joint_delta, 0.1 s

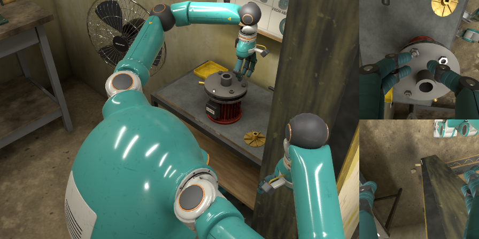R joints -45 97 115 134 -41 115 147, 182 -344 301, 0 0 -100, 0 100 0, 126, tips 0 -75 146, 12 74 147, -12 74 147. L joints 116 67 -77 92 -72 97 -109, 512 205 216, -1 0 -100, -95 -32 1, 23, tips 0 20 145, 12 -19 147, -12 -20 147. Torso joints 439. Base. Camera -272 -660 1024, 38 64 -66, 85 -53 -3

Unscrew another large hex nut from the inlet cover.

L490492516487489511349499t500500500i500500500m500500500 B500500500
